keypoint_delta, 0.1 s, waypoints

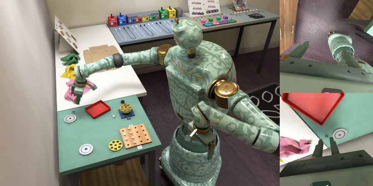R -403 833 1080, -29 96 0, 3 1 -100, 23. L 232 788 663, 7 100 4, -50 0 87, 110. Base. Camera 924, -2 59 81, 100 4 0

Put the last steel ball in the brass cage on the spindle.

R461535502495500499493499499 L502500501497500499497501498 B500500500
